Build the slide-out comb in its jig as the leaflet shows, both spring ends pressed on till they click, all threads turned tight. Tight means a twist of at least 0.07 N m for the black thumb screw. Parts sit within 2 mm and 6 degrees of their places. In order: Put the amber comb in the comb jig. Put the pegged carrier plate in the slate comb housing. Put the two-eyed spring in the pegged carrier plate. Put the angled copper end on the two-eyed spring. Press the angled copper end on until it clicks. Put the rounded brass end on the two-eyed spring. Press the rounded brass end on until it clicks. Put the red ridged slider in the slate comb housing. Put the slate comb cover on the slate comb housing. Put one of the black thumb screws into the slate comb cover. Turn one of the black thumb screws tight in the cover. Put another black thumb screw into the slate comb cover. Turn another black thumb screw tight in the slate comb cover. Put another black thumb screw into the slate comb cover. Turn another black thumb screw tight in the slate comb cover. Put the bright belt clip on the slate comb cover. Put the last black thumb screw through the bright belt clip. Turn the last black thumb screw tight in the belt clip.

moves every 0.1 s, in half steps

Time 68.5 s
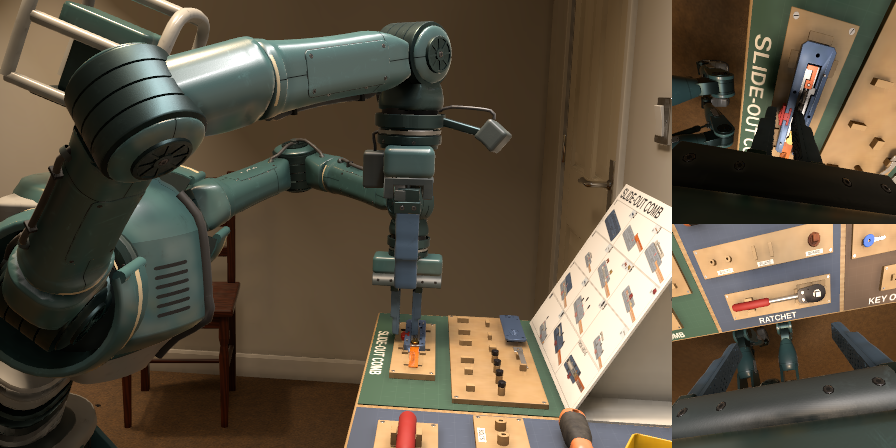C510 R519548451500600500492500400110e463507402 L532602567500600500599500487020e483540625

L512486503498500500521
L527474509
L556478516500500500500
L584490525e532486469
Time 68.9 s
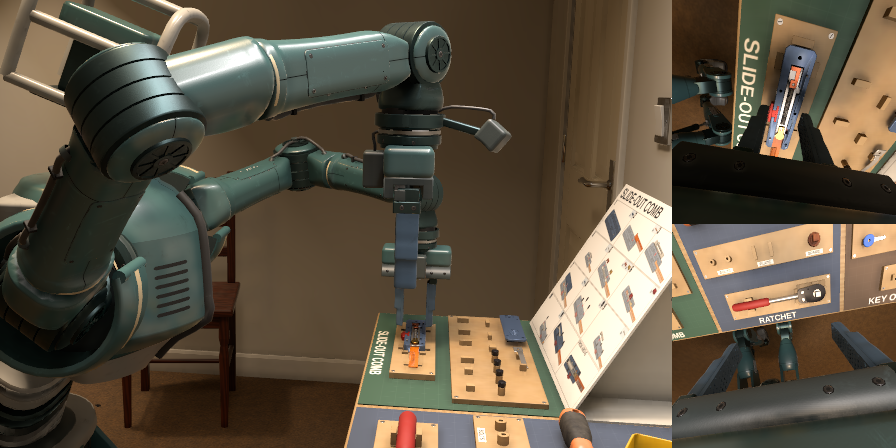C510 R519548451501600500492500400110e463507402 L538599568500600499599500487041e485539623

L602498529
L606498530
L608500531
L608500531
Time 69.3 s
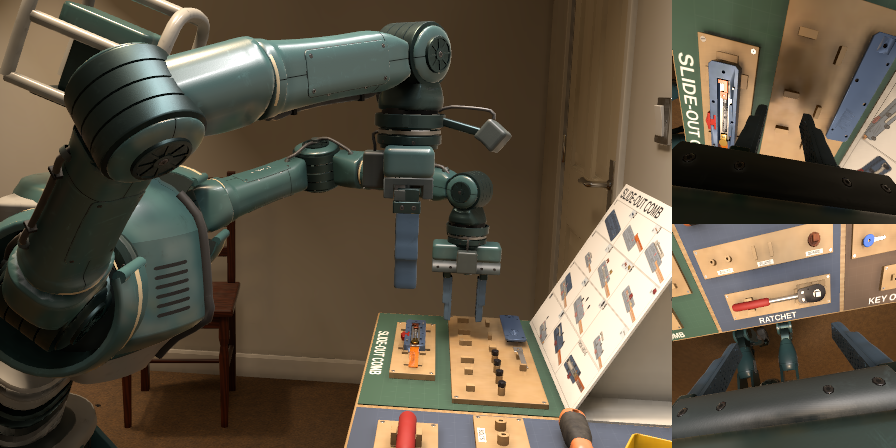C510 R519548451501600500492500400110e463507402 L560598574499600499599500487041e495539614

L602502529502500499500
L590504526
L564510518
L536514511
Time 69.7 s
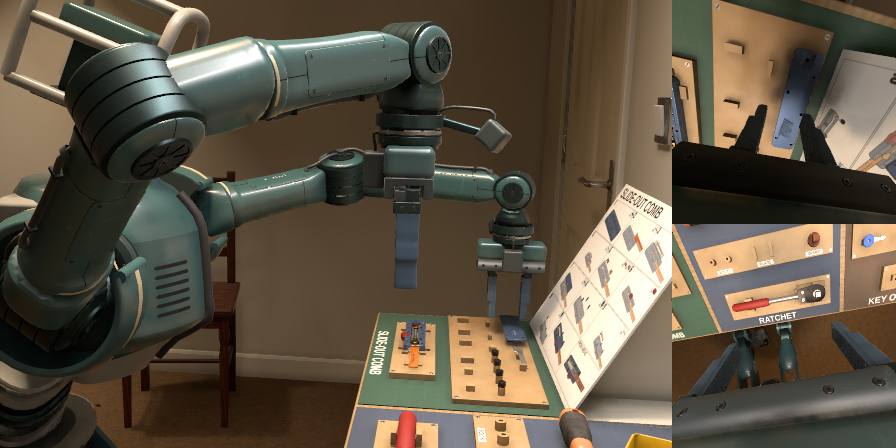C510 R519548451500600500492500400110e463507402 L578599579499600500599501487041e505543600

L515512506
hold
hold
hold
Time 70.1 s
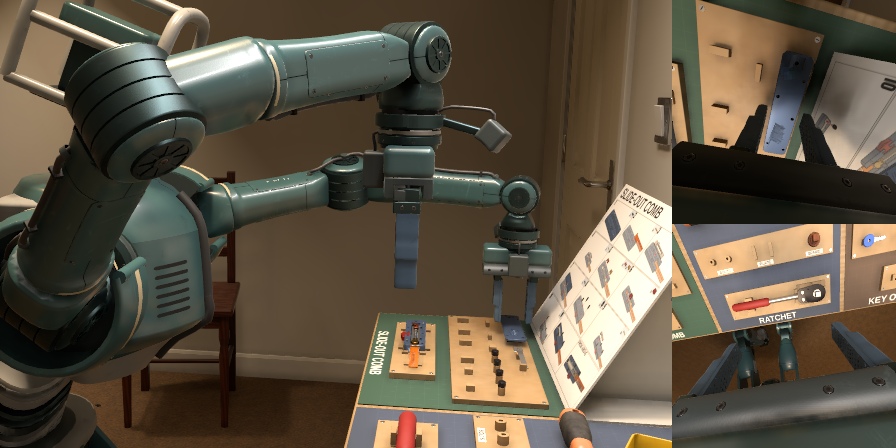C510 R519548451500600500492500400110e463507402 L579601580500600500599500487041e506544598

L502506500
L502512500e500500498
L500514498e498500500
L498510500e500500502
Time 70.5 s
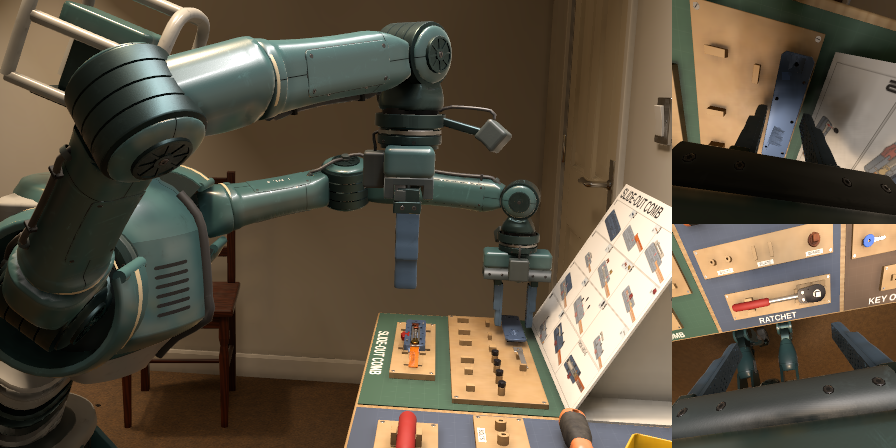C510 R519548451500600500492500400110e463507402 L580603579500600500599500487041e506544598

L500508500
hold
hold
hold
L500500500500500500460
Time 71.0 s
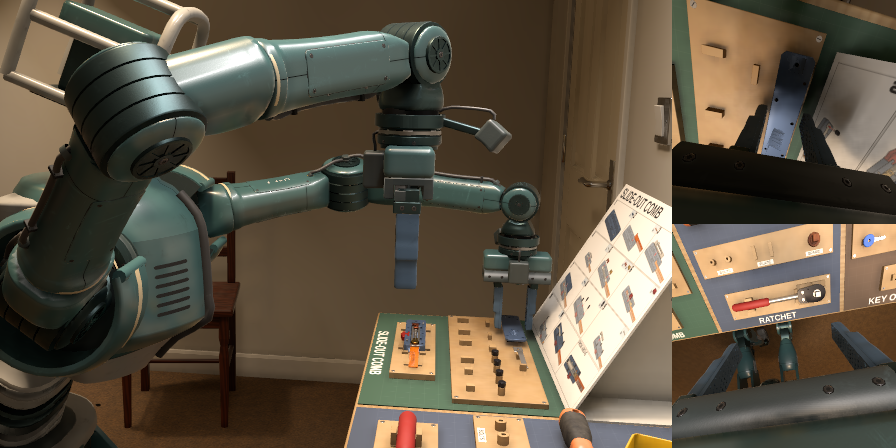C510 R519548451500600500492500400110e463507402 L580604580500600500599500487041e506545598

hold
hold
hold
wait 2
L494484499
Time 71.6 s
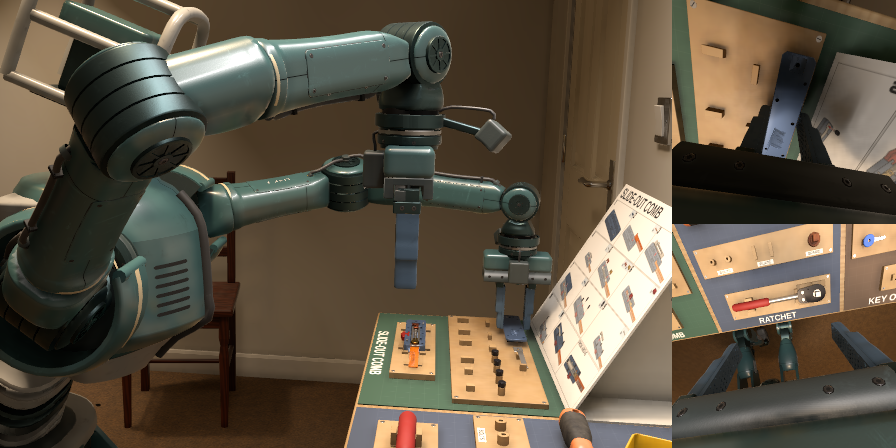C510 R519548451500600500492500400110e463507402 L580604580500600500599500487034e506545598

L483468494
L455468483
L423480471
L403492466e446476569
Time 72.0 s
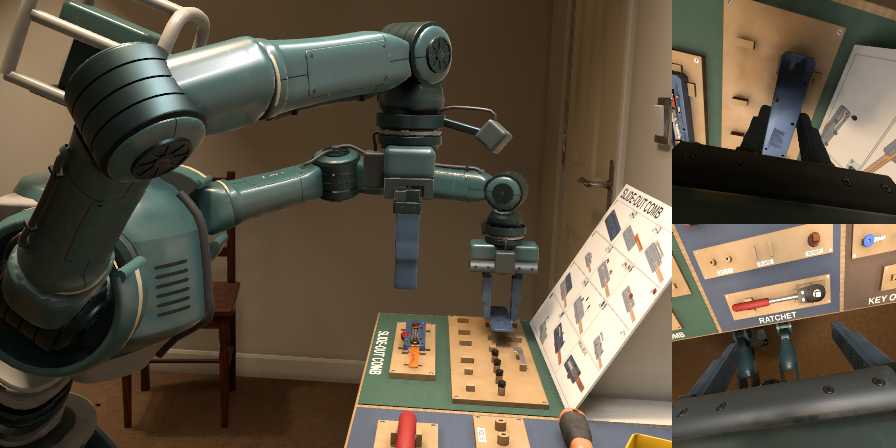C510 R519548451500600500492500400110e463507402 L571598576501600500599499487034e501541606

L398496464e448480559
L402500463e455490549
L411504468e461496540
L436508476
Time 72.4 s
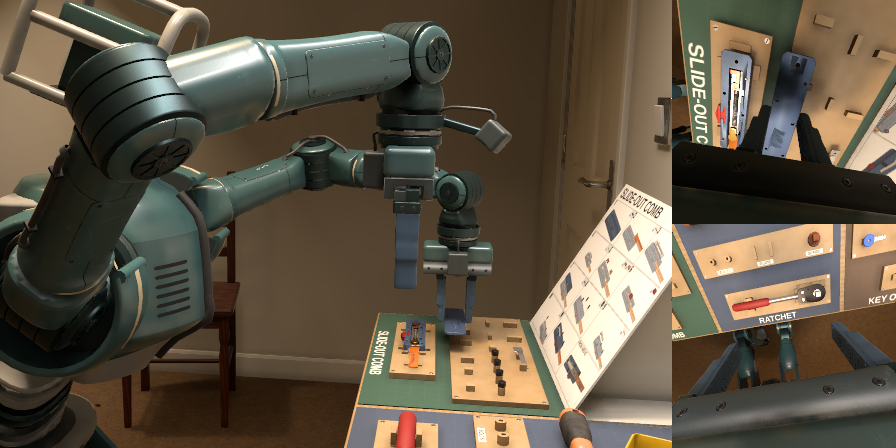C510 R519548451500600500492500400110e463507402 L551598570501600501599499487034e491538617

L462512487
L483508494
hold
hold
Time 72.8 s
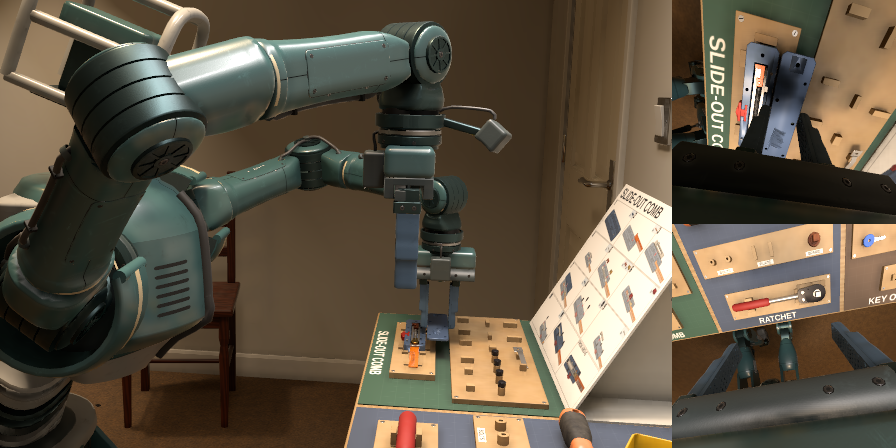C510 R519548451500600500492500400110e463507402 L546600568500600500599500487034e489538619

hold
L483500502
L464502503
L455504505500498500500
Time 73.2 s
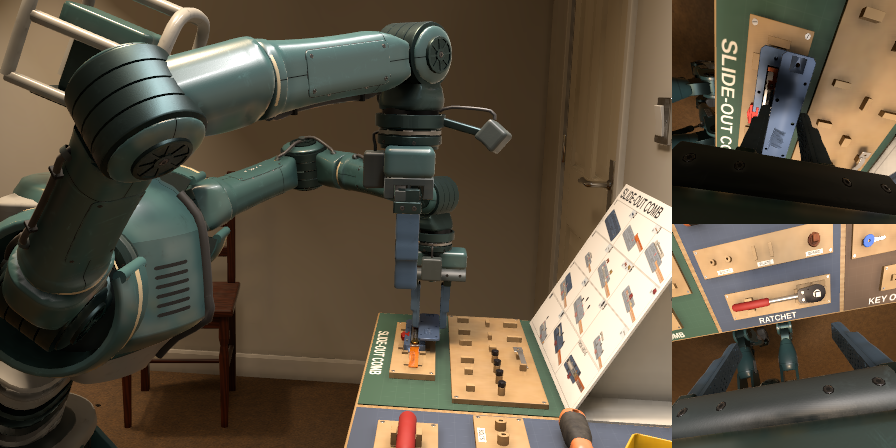C510 R519548451500600500492500400110e463507402 L541600569500600500599500487034e487539621

L462508505
L477508502
L492506500
L498506500
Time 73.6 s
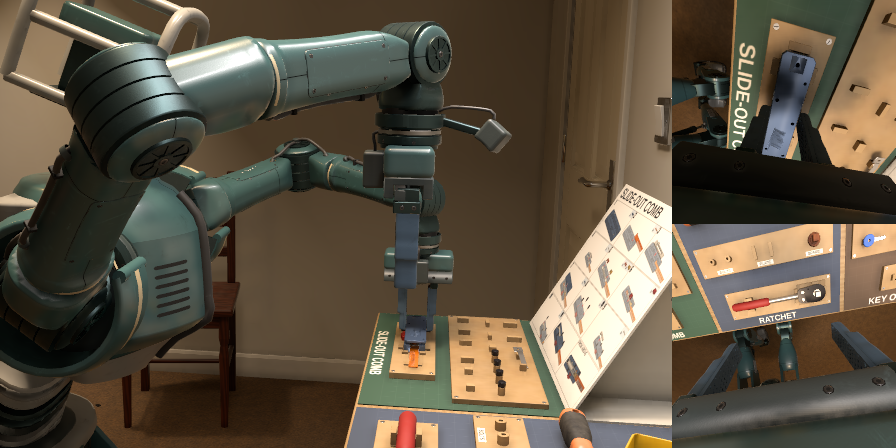C510 R519548451500600500492500400110e463507402 L537601569500600500599500488034e484540624

L500506500
hold
L500506500
hold
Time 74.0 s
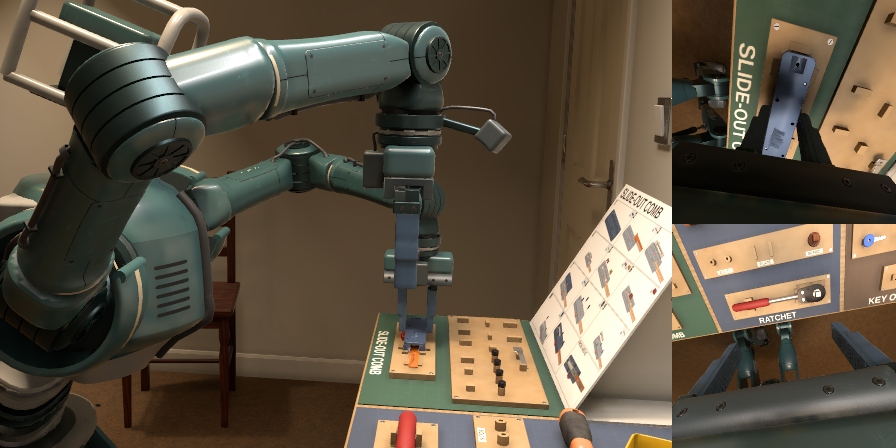C510 R519548451500600500492500400110e463507402 L537602569500600501599500488034e484540624

hold
L502502500500500500510
L502502500500500500506
hold
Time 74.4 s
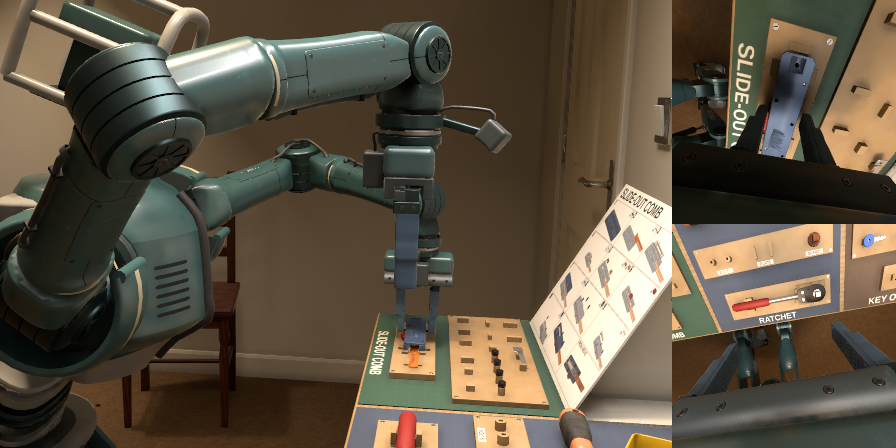C510 R519548451500600500492500400110e463507402 L537602569500600501599500488040e485540624

hold
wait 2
L505482495500496500500
L514464487500486500500e510478486
L532466469498448500500e527470467
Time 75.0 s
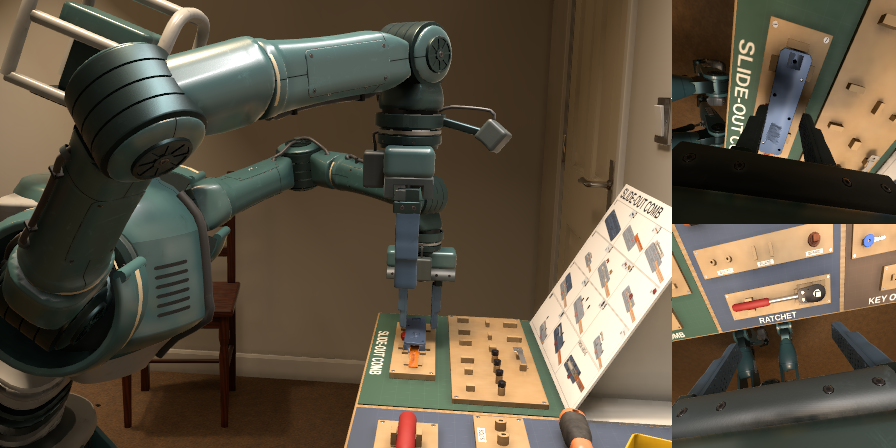C510 R519548451500600500492500400110e463507402 L538600569500600501600500490040e485538622

L550482455500406500500
L558496448500386500500
L560498447500382498500e548484438
L560500447500380498500e545484435
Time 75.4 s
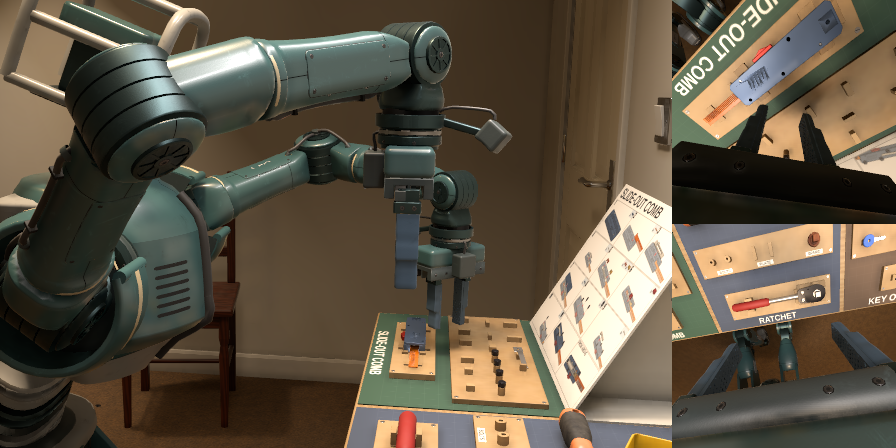C510 R519548451500600500492500400110e463507402 L549596558500600500578500562040e495534611

L560500447500380498500e544488431
L559502446499382498500e542492428
L556506450499388498500e536496431
L542512463499420498500e528502447
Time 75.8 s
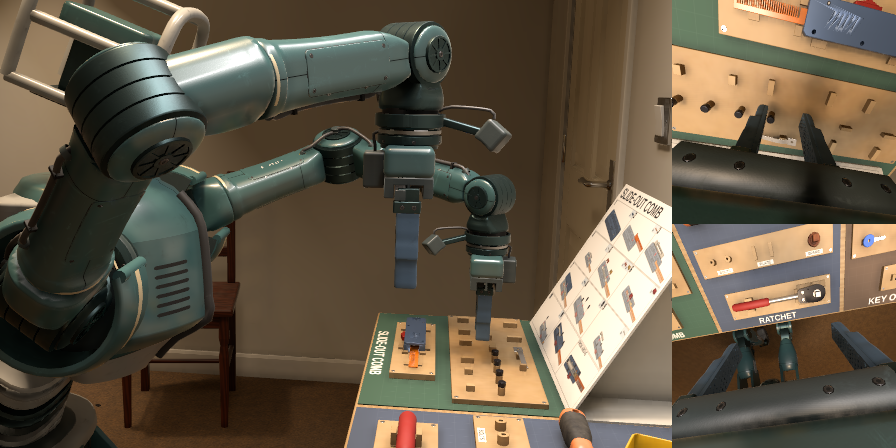C510 R519548451500600500492500400110e463507402 L561597546500600500506500600040e504532596

L526520478500456500500
L510516492500482500500
hold
L500500500
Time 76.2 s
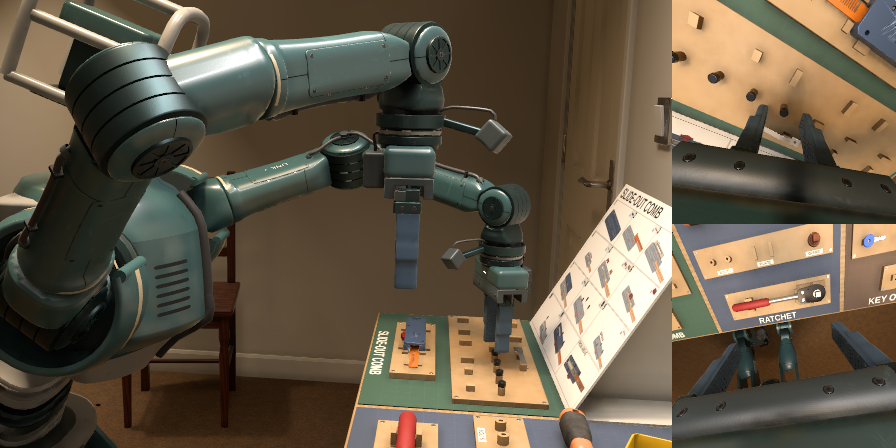C510 R519548451500600500492500400110e463507402 L564600543500600500485500599040e506534591

hold
L500500500500502500478
L500506500
L500512500
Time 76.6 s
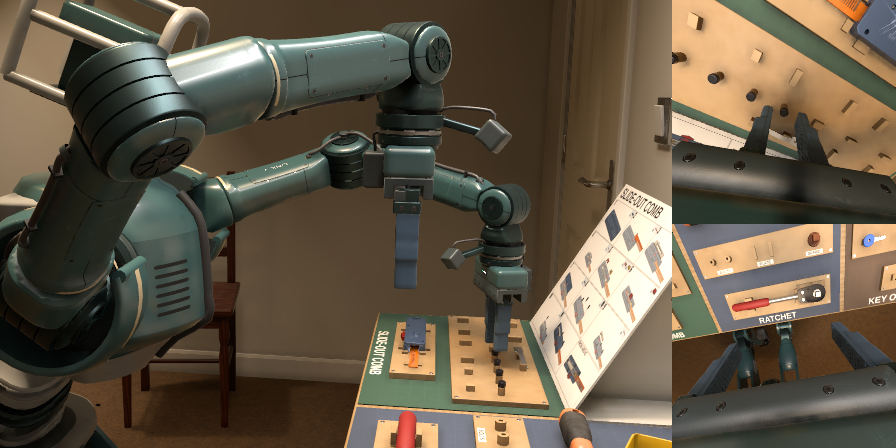C510 R519548451500600500492500400110e463507402 L565600543500600500486500599024e506534591

L500514500
L500512500
L500508500
hold
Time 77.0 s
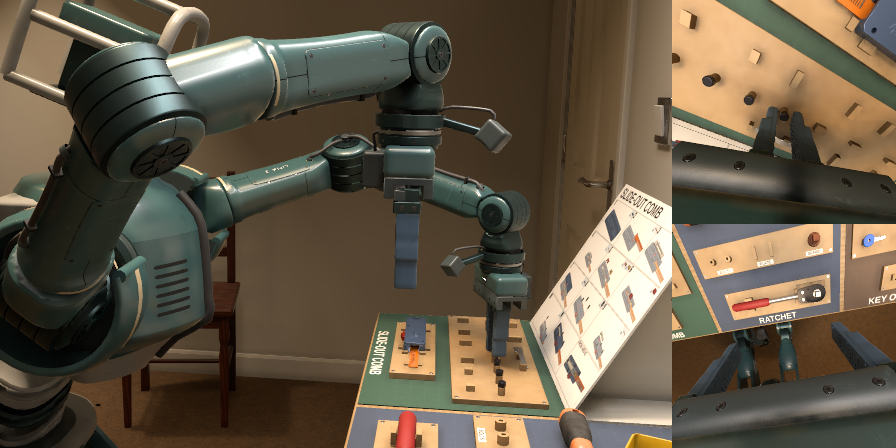C510 R519548451500600500492500400110e463507402 L565603543500600500486500599018e507535591

hold
L500500500
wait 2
L500500500500500500482
hold
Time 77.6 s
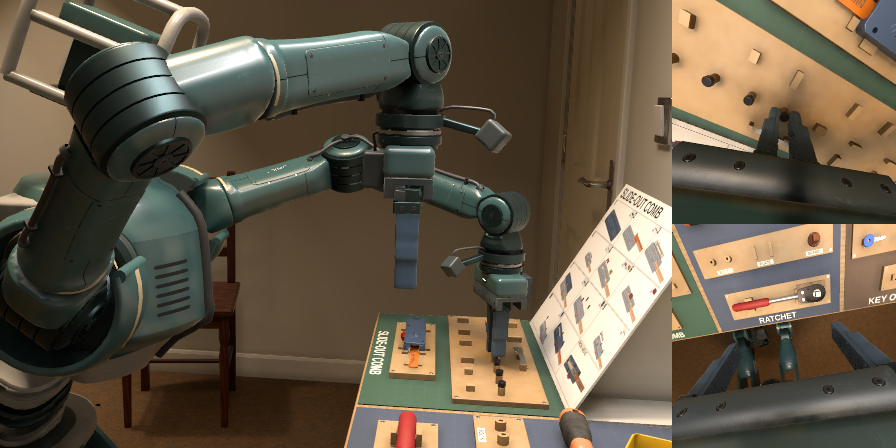C510 R519548451500600500492500400110e463507402 L565603543500600500486500599010e507535591

hold
hold
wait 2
L497478503500490500500
L492458508500474500500
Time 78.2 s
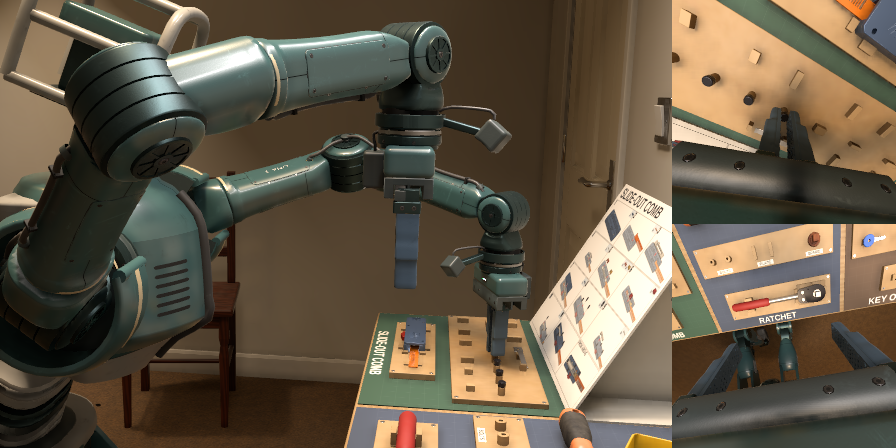C510 R519548451500600500492500400110e463507402 L564601543500600500484500599009e507534592

L472454530500438500500e471464534
L448466551500404500500e455460559
L432482566498386500500e442464574
L427494571500382500500e440490584
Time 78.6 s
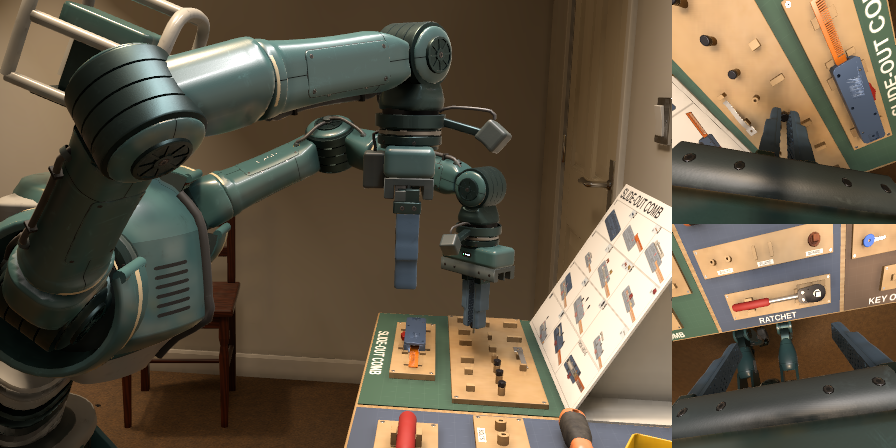C510 R519548451500600500492500400110e463507402 L556594553501600500431501572009e498527602

L427500571500382502500
L429502571500382502500e439520582
L429504569500384502500e434524576
L435510564500390500500e434522566
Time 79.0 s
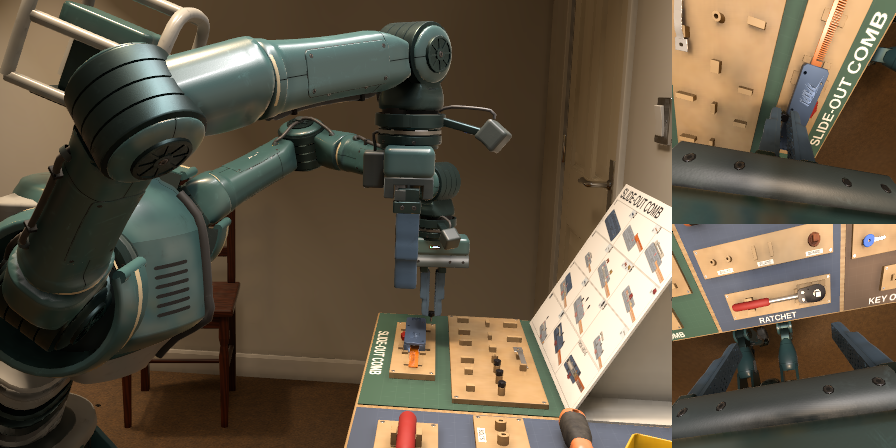C510 R519548451500600500492500400110e463507402 L541594568501600500400501496009e485530620

L454518544500418500500e455516542
L476522521500450502500
L492518506500476502500
hold
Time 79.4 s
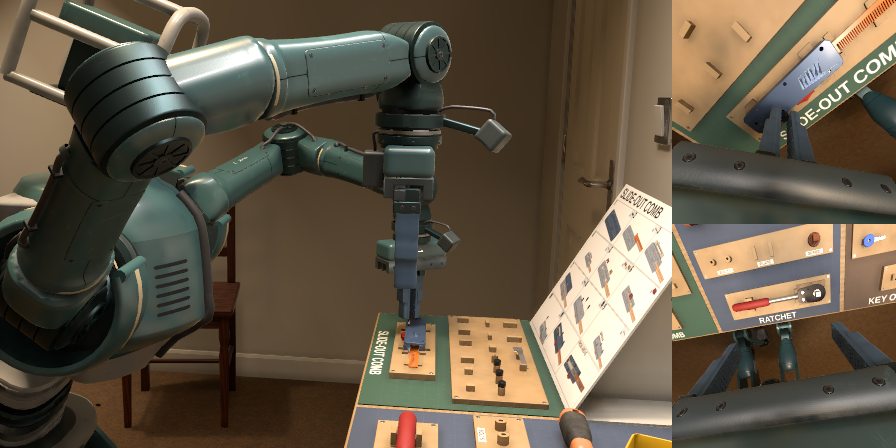C510 R519548451500600500492500400110e463507402 L534598574500600499411500455009e479533626

hold
hold
L502504500
L500506500
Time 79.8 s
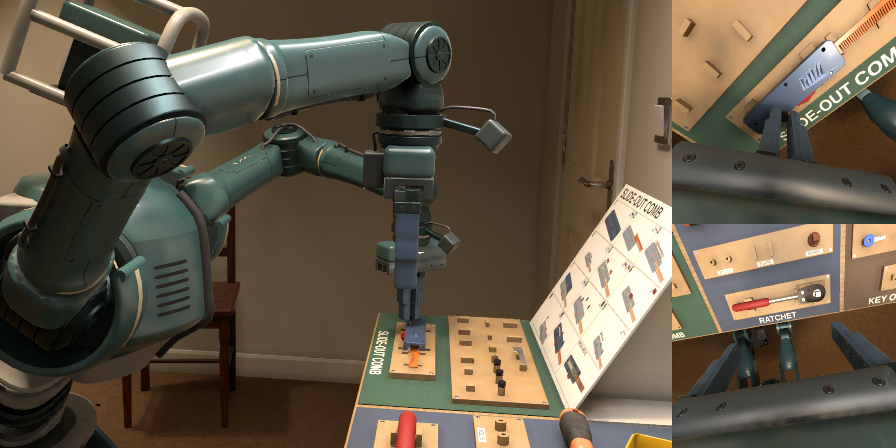C510 R519548451500600500492500400110e463507402 L534598574500600499411500455009e479533626

L500506502
L499504504
Le501512502
L500502500
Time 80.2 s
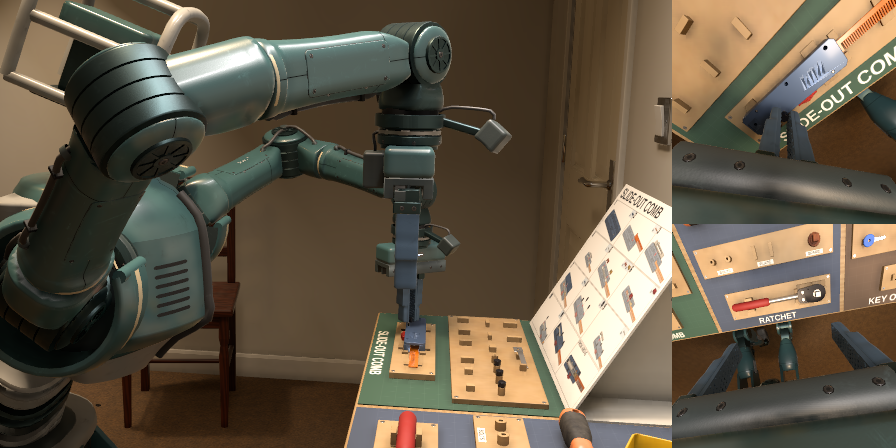C510 R519548451500600500492500400110e463507402 L534599575500600499411500455009e478534626

hold
hold
L500504498
L500508500
L500508500
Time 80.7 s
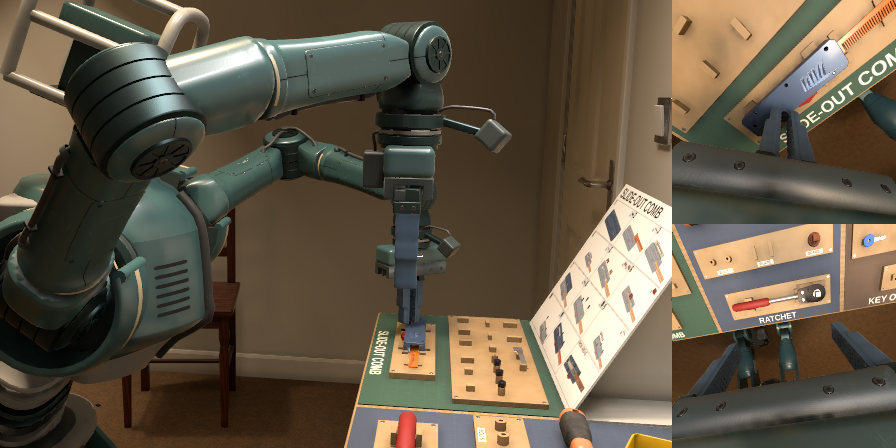C510 R519548451500600500492500400110e463507402 L534600575500600499411500455009e479535626

hold
hold
L500504500500548500500
L500504500500598500500
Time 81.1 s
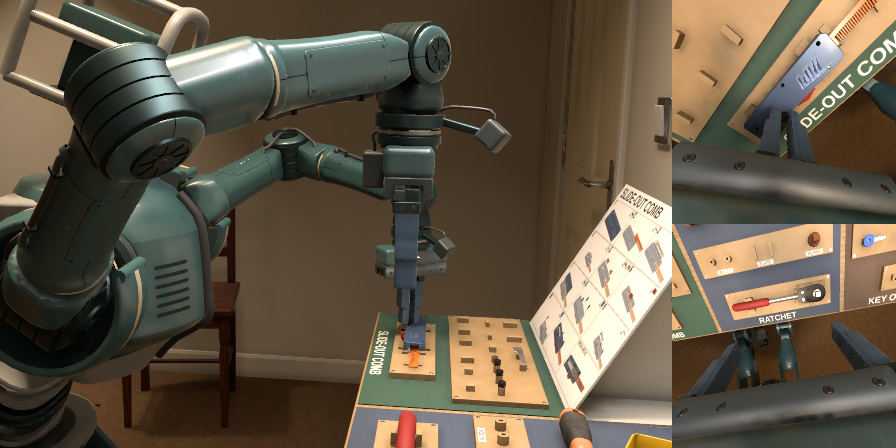C510 R519548451500600500492500400110e463507402 L534600575500600499406500466009e479535627

L500504500500622500500
L500504498500624498500
L500504500500624498500e502508500
L500504500500624500500
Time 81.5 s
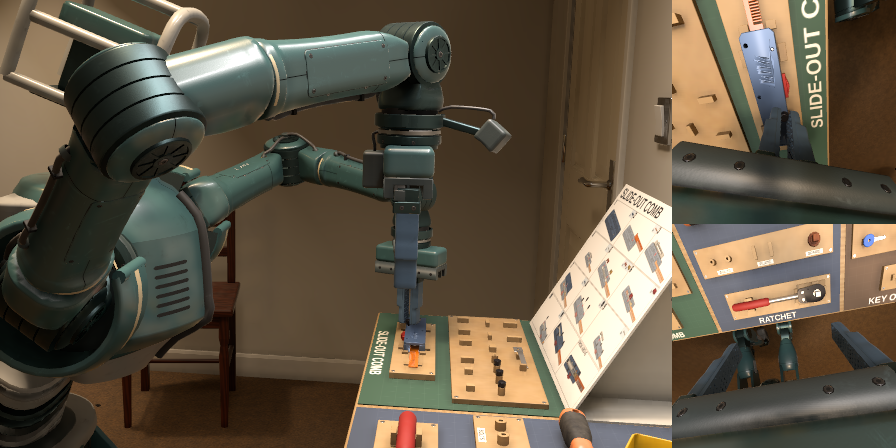C510 R519548451500600500492500400110e463507402 L534600575501600500419501559009e479538627

L500504500500626500500
L500504500500626500500e502502499
L500504500500626500500
L500504500500624500500
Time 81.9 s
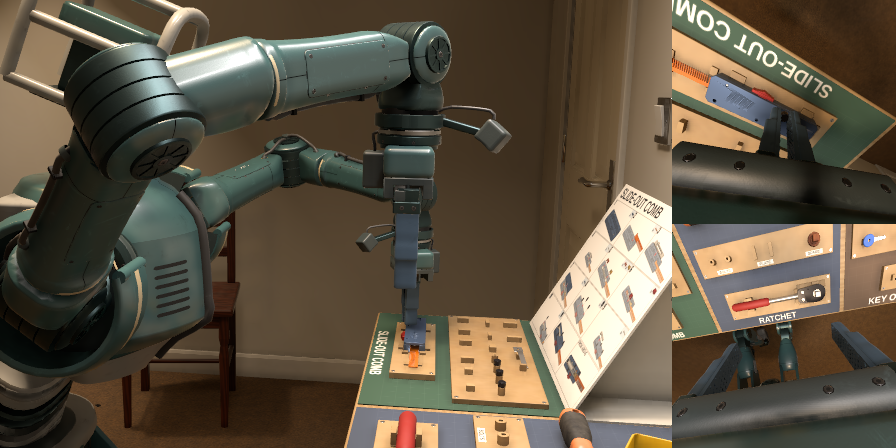C510 R519548450500600500492500400110e463507402 L535600575500600500495500600009e479538627

L500504500500624500500
L500504502500624500500e500504502
L500504502500624500500
L500504502500624500500
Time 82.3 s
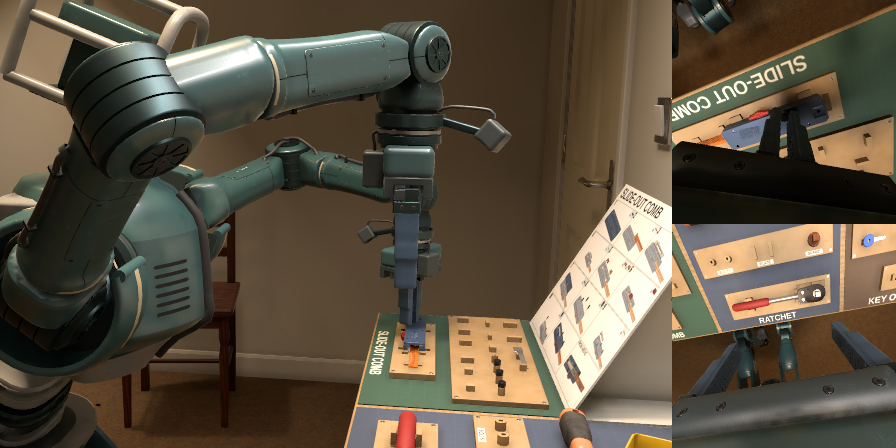C510 R519548450501600500492500400110e463507402 L534600575500600500574500567009e480540627

L500504502500626500500
L500504502500624500500e500504500
L500504502500624500500
L500504502500624500500
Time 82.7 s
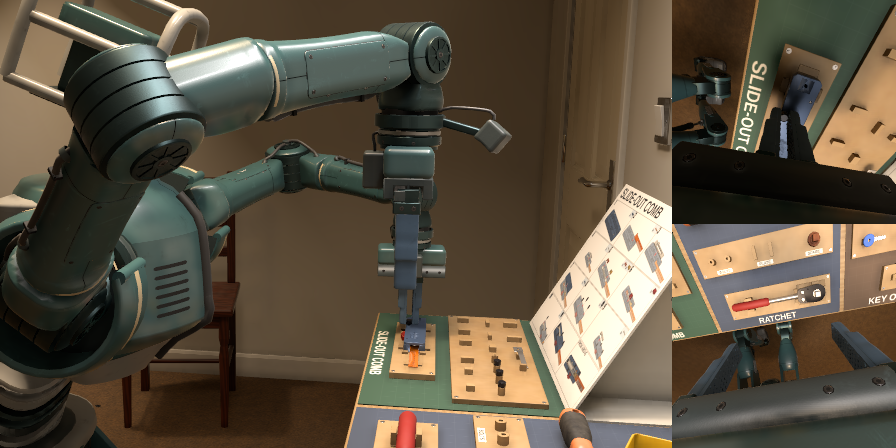C510 R519548450500600500492500400110e463507402 L534600574500600500599500484009e480541628

L500504502500624500500e500504502
L501502502500624500500
L501502502500624500500
L501504502500624500500e497506503
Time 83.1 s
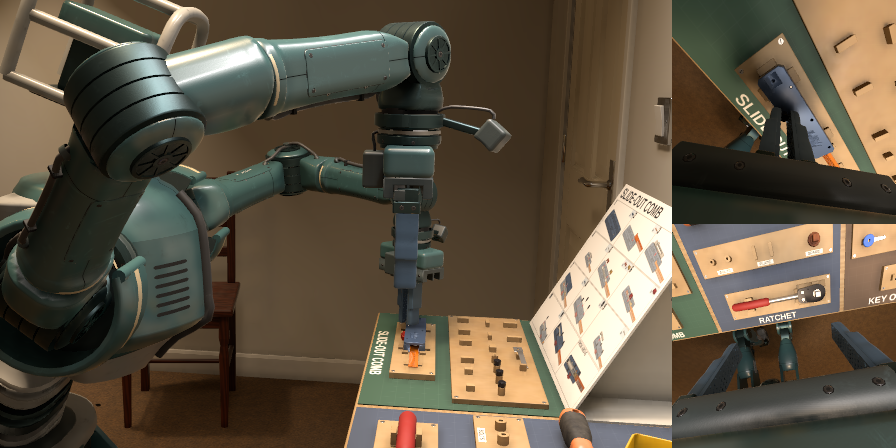C510 R519548451501600500492500400110e463507402 L534600575500600500550500413009e480543628

L502502500500624498500
L502502500500622500500
L502502500500622500500e500502500
L502502500500616500500
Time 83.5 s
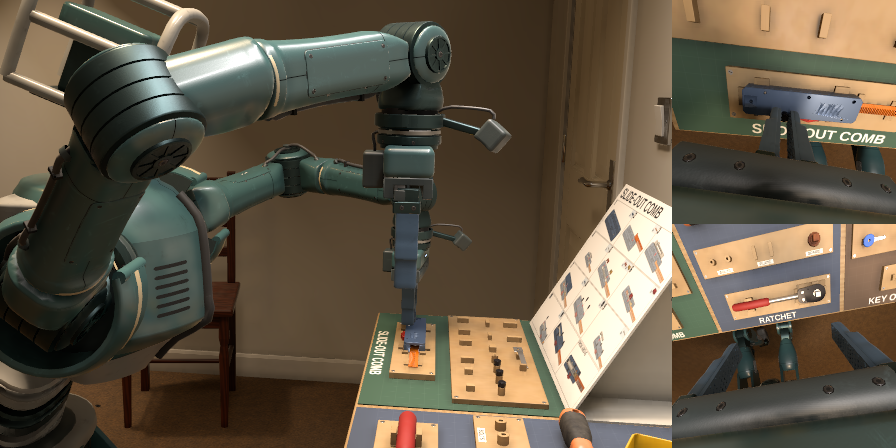C510 R519548451500600500492500400110e463507402 L534600575500600500475500403009e480543628

L502502500500576500500
hold
hold
hold
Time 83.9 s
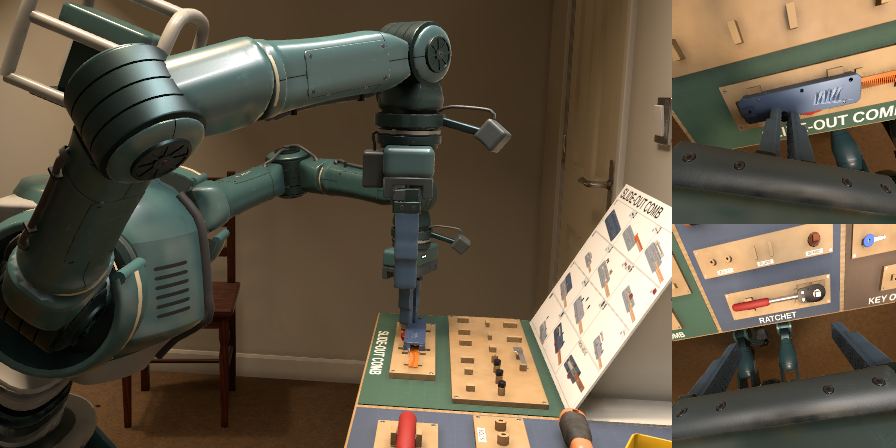C510 R519548451501600500492500400110e463507402 L534600575500600500445500417009e480544628

L502502500500450500510
L502502500500400500506e498494501
L502502500500376500500
L500500498500376500500
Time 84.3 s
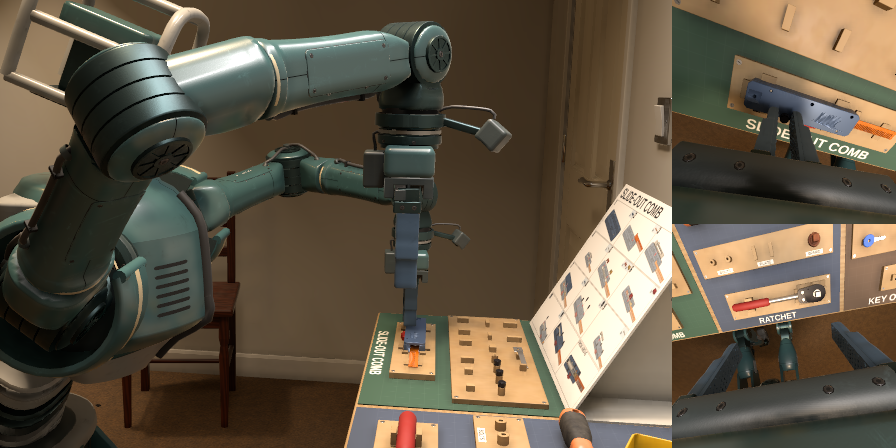C510 R519548451500600500492500400110e463507402 L535600575500600500509500400015e480543628

L498502500500376500500e498492500
L500500500500378500500
L500498500500378500500
L500500500500376500500e500494498
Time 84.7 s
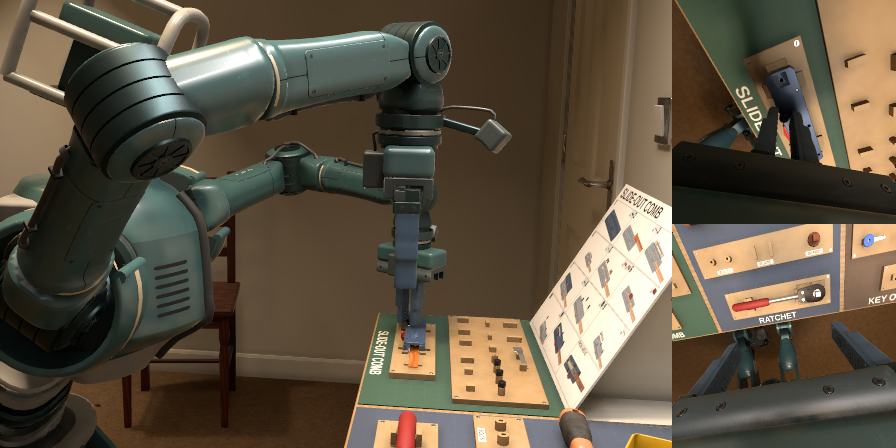C510 R519548451500600500492500400110e463507402 L534601575500600500583500444015e480542628

L500502500500374500500
L500500500500376500500
L500500500500378500500e500494498
L500500500500378500500
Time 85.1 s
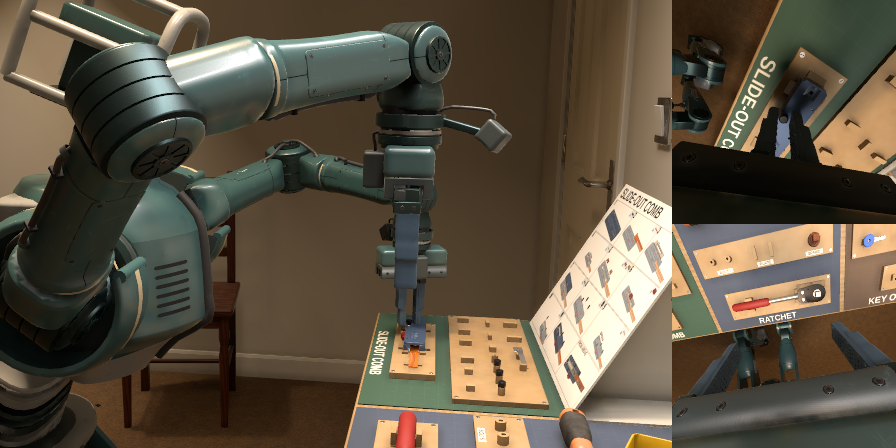C510 R519548451500600500492500400110e463507402 L534601575501600500596500529015e479541628

L500500500500376500500
L500500500500376500500e500494498
L500500500500376500500
L500500498500376500500
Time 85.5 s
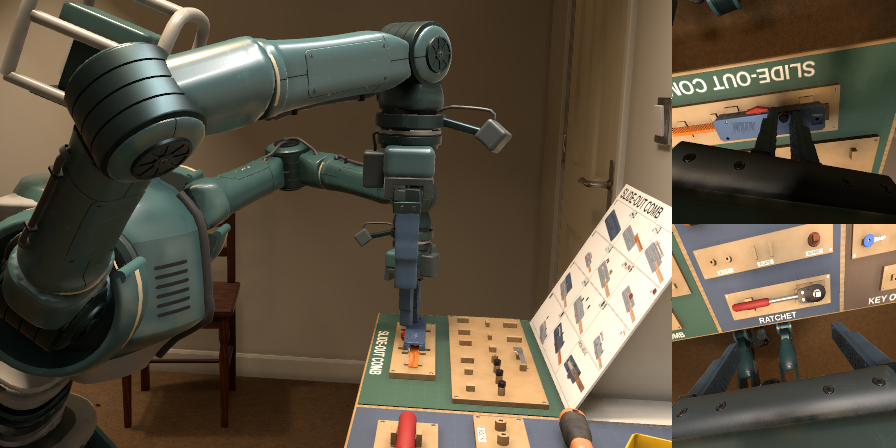C510 R519548451500600500492500400110e463507402 L534601575501600500538500593015e479540627

L500500500498376500500e499490498
L500500500498376500500
L498498500500376500500
L500500500500378502500
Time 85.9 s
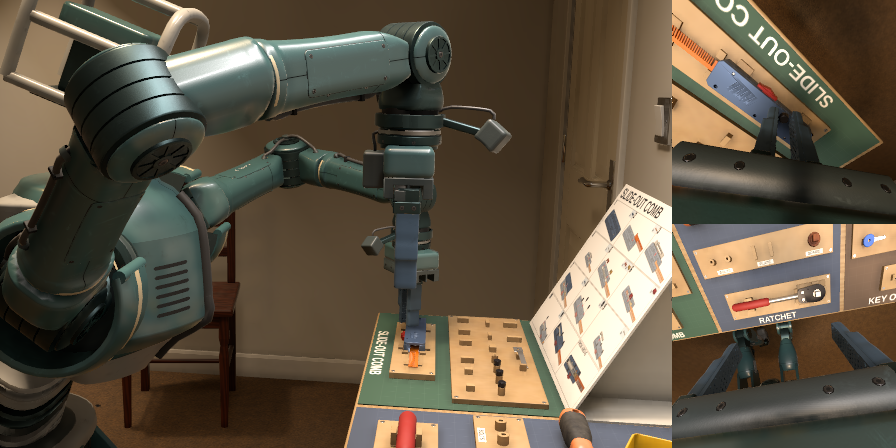C510 R519548451500600500492500400110e463507402 L534600575501600500452500588015e479539627

L500500500500378500500e500494498
L500500500500376500500
L500500500500376500500e499488498
L500502500500376500500
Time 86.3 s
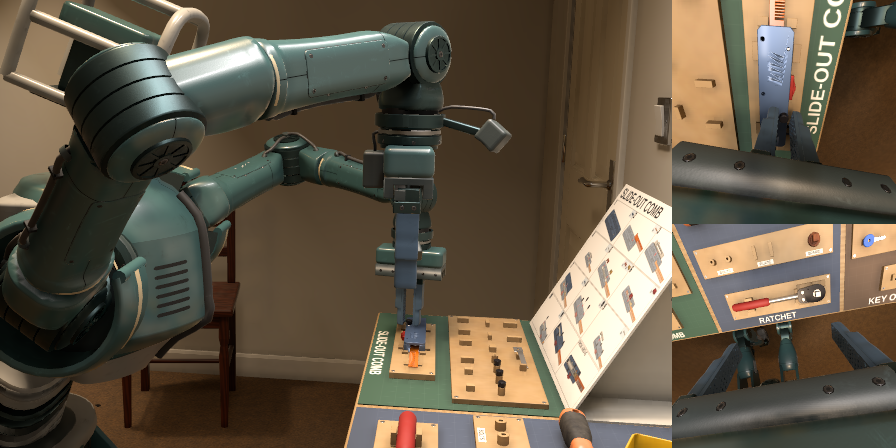C510 R519548451500600500492500400110e463507402 L534601575501600500402500518015e479537627

L500500500500376500500
L500500500500384500500e498492500
L500500500498426500500
L500500500500470500500
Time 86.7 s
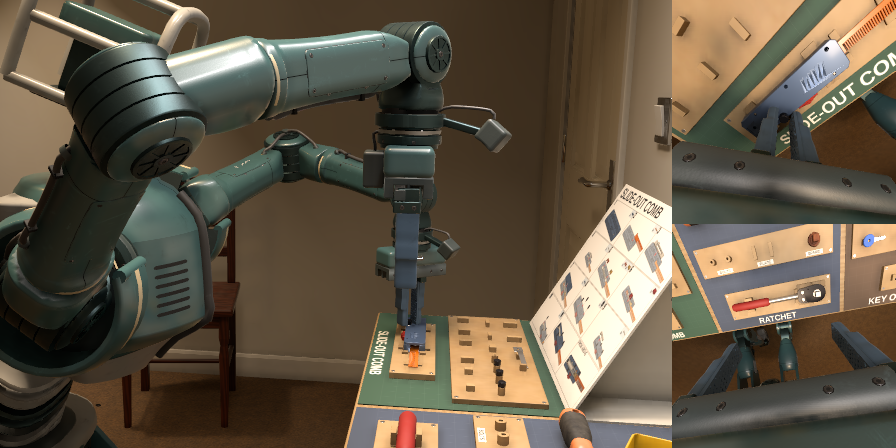C510 R519548451500600500492500400110e463507402 L534601575501600500411500454015e479536627

hold
hold
L500500500500550500485
L500500500500600500500e500504502
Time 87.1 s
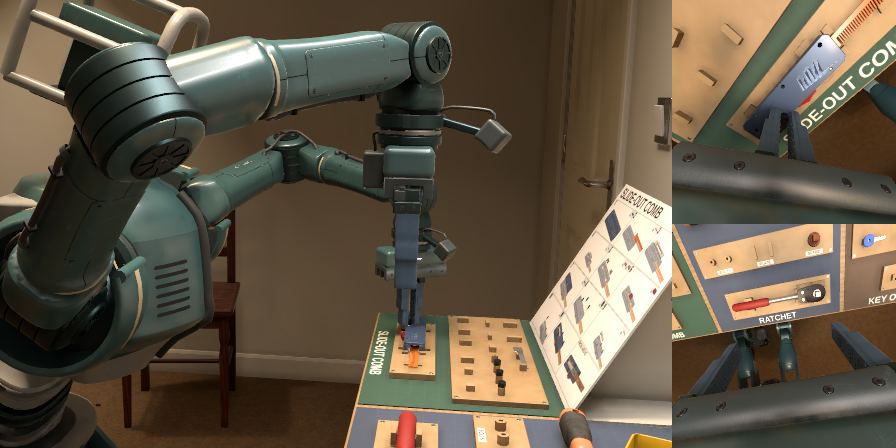C510 R519548451500600500492500400110e463507402 L534601575500600500403500475010e479536627

L500500500500622500500
L500500500500624500500
L500500500500624500500e500506502
L500500500500624500500
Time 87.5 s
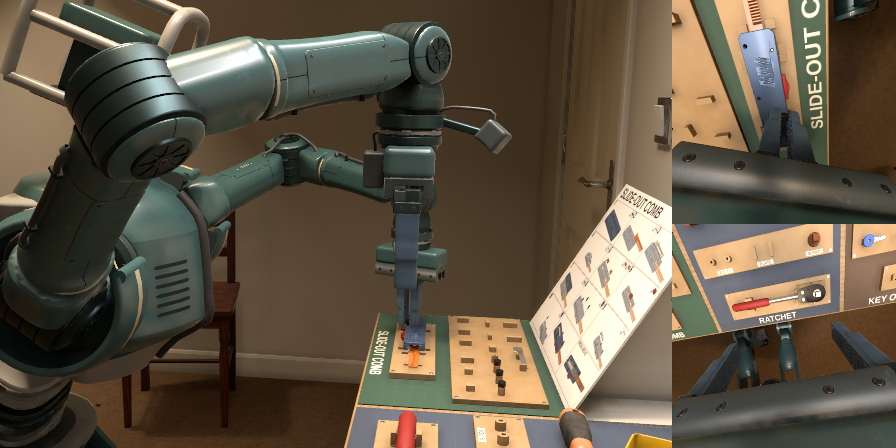C510 R519548451500600500492500400110e463507402 L534601575500600500419500559009e479538627

L500500500500624500500
L500500500500624500500e500506502
L500500500500624500500
L500500500500624500500
